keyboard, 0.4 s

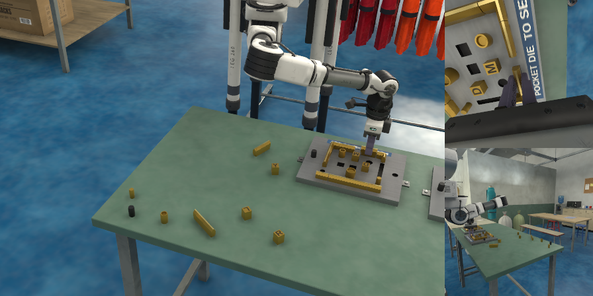R 458 886 1265, 0 100 0, 38 0 93, 11. Base. Camera 927, 1 57 82, 100 -1 0

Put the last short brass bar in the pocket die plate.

> f7 x11
